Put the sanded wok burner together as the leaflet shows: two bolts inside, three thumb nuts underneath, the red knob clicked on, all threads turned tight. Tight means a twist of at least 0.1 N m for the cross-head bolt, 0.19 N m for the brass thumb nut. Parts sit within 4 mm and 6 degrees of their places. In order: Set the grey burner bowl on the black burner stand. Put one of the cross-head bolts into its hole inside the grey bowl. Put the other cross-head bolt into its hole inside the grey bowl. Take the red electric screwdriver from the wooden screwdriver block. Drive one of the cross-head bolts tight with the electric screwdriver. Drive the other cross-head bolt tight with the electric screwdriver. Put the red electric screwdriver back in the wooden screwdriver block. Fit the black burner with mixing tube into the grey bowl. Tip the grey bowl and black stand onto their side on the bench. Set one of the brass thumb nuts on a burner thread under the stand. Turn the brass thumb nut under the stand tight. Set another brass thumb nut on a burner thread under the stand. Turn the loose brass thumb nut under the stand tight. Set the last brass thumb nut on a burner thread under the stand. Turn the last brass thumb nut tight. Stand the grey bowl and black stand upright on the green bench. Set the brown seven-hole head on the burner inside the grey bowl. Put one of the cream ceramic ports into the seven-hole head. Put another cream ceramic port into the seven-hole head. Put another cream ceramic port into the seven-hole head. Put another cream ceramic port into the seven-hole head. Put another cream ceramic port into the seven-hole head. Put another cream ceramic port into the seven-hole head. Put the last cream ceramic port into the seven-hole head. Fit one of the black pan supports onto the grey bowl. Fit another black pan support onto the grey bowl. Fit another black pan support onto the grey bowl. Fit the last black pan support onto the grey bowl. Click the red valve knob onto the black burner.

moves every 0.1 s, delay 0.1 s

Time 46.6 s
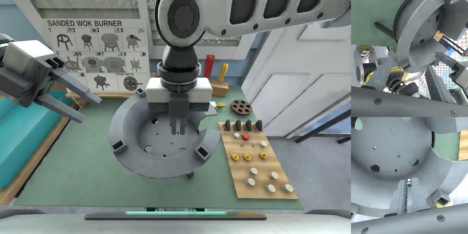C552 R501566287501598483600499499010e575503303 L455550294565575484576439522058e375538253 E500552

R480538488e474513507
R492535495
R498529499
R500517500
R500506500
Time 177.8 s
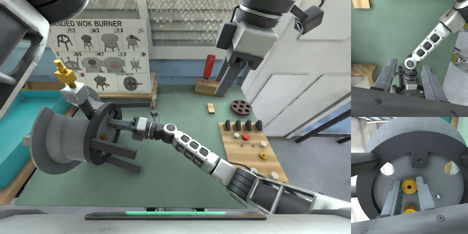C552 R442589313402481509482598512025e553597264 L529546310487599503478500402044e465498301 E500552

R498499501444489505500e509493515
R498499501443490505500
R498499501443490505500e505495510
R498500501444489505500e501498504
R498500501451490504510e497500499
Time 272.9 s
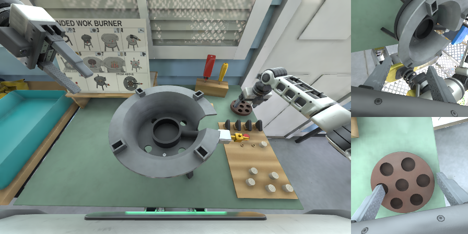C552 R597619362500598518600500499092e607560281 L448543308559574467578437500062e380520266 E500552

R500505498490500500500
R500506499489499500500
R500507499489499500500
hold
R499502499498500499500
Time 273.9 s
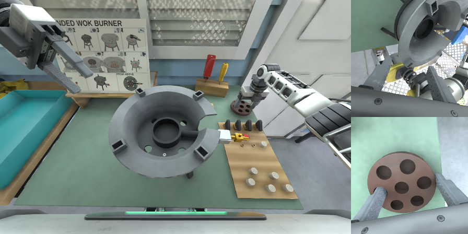C552 R597622362500600501600500499086e598558290 L448543308559574467578437500062e380520266 E500552

R500500499500500500460
R500500499500500500460
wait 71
R500486499
R499471499
R498452501501500500500e513481499
R494442498
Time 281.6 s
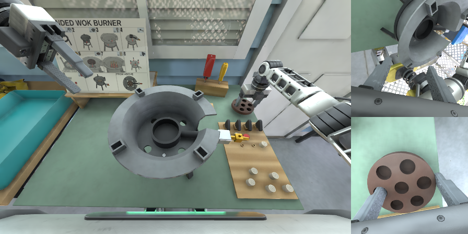C552 R597616361500600500600500499086e599557289 L448542308559574467578437500062e380520266 E500552

R488442490
R480446482501501501500
R475449477
R471452476501501501500
R468455476e510482497
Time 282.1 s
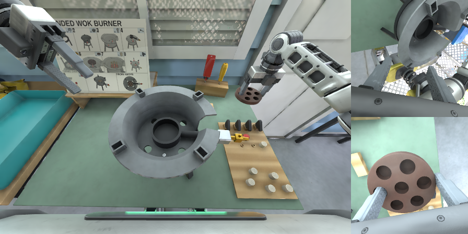C552 R588590353501600500600499498086e608550286 L448543308559574467578437500062e380520266 E500552

R465457475500502501500e511473498
R464459473e509469500
R462460473501501501500e505469502
R461462474501501501500e501469504
R459464474501502501500e498467506
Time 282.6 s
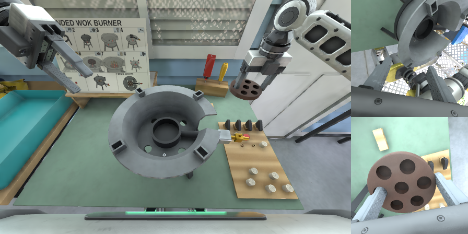C552 R570570339501600501600499496086e612537285 L448542308559574467578437500062e380519266 E500552

R457466474e494465508 Le500500500
R456468474500501501500e489466510
R455469474500501502500e485465511
R454471474501502501500e482469512
R452473474501502501500e478473514
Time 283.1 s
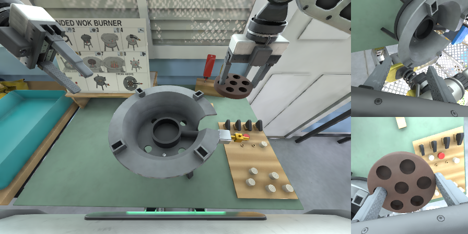C552 R548556325501600500600499493086e608521289 L448543308559574467578437500062e380520266 E500552

R452476474e473471514
R451478475500501501500e470472514
R450480476501501501500e466475514
R449484475501501502500
R449489476
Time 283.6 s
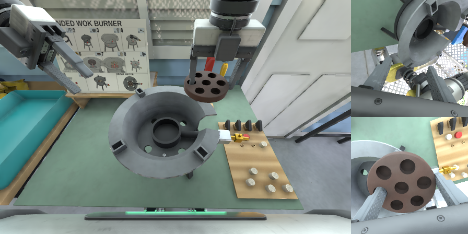C552 R522547312501600501600499491086e593507297 L448543308559574467578437500062e380520266 E500552

R450497477500501501500
R452505479
R464518484
R477529490
R490540496
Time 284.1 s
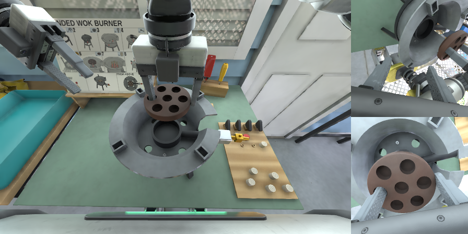C552 R500552301501600501599499490086e572503303 L448543308559573467578437500062e380520266 E500552

R497545500
R500540501
R500529500
R500513499
hold
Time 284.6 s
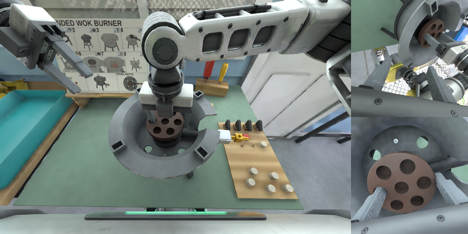C552 R498574300501600501599499490086e569514307 L448543308559574467578437500062e380520266 E500552

hold
hold
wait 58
R499498500
R499500500500500501500
R500501499
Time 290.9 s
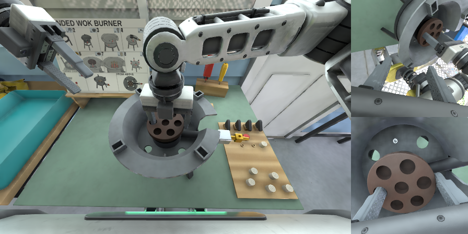C552 R498574301500600501599500490086e569515307 L448543308559574467578437500062e380520266 E500552

R500501499
R500501499
R499501499
R500502499
R500502500
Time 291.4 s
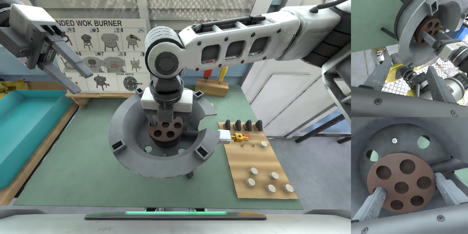C552 R498577300500600501599500490086e569517307 L448543308559574467578437500062e380520266 E500552

R500501500
R500501500500500501500
hold
R500498499
hold
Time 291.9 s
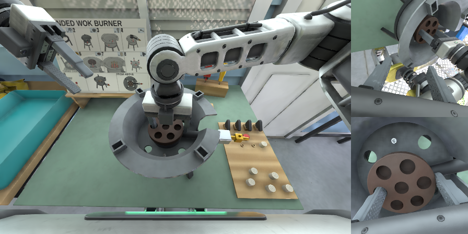C552 R498579300500600501599500490086e570518308 L448543308559574467578437500062e380520266 E500552

hold
hold
hold
hold
hold
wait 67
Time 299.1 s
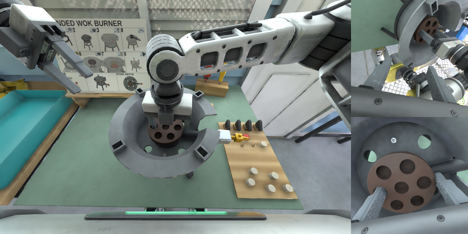C552 R498579300500600501599500490086e569518308 L448543308559574467578437500062e380520266 E500552

hold
hold
hold
R500500500500500500500
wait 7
R500500500500500500510
R500500500500500500504
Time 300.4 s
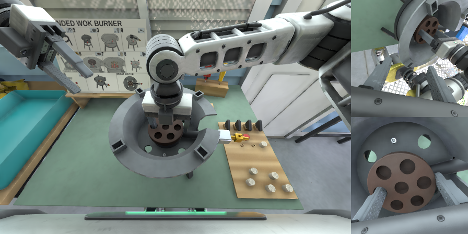C552 R498579300500600501599500490086e569518308 L448543308559574467578437500062e380520266 E500552

hold
hold
R500497500
R500484500500500501500
R500470500
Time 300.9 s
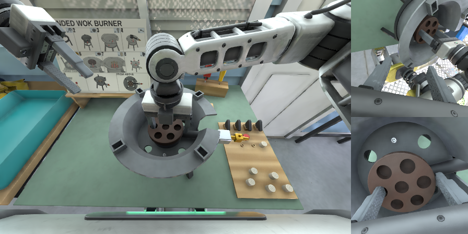C552 R498578300500600500599500490090e569518308 L448543308559574467578437500062e380520266 E500552

R500457500
R501452500500501500460
R507459501500500500460
R516471503500499500460
R534483506
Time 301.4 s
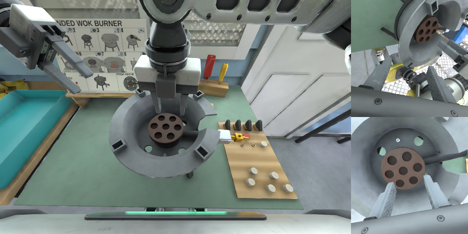C552 R500557301499600501599501490050e571508305 L448543308559573467578437500062e380520266 E500552

R550491507
R561500505499499500500e559507478
R563508502500498500500
R563515499500498499500
R562520496500498499500
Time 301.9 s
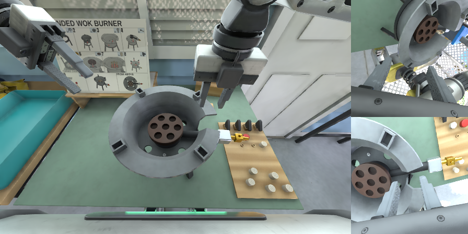C552 R528556303498600501600502492036e597511296 L448543308559573467578437500062e380520266 E500552

R561524493499498499500
R558528490
R555531488500498499500
R553534485
R551537482500498499500
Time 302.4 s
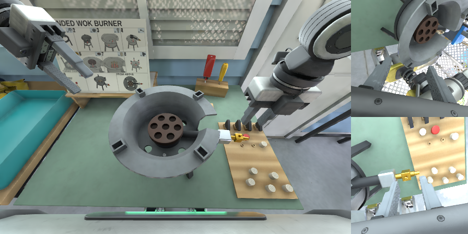C552 R559570298499600500600501496036e623523271 L448543308559573467578437500062e380520266 E500552

R548539479
R544541477500499500500
R541543475500499500500
R538545473
R534545472500499499500e497496452 Le500500501
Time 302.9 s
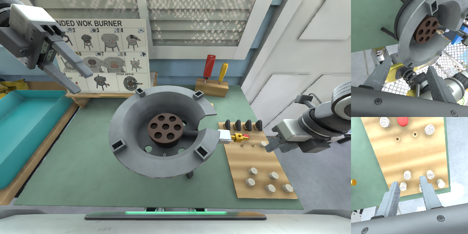C552 R583592286499600500600501498036e633528237 L448543308559573467578437500062e380520266 E500552

R528540473
R520534478
R511528486
R504521494
R501511499
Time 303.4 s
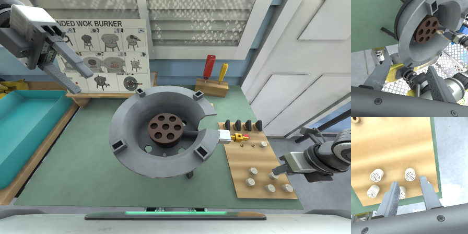C552 R594611275500600500600501499036e631526220 L448543308559574467578437500062e380520266 E500552

hold
hold
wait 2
R500508500
R499516500
R500518500
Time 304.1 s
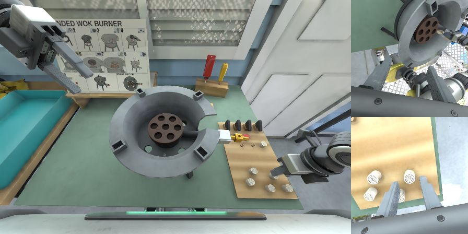C552 R595614275500600500600500498036e632526222 L448543308559574467578437500062e380520266 E500552

R500516500
R500509500
R500503500
hold
R500500500500500500464
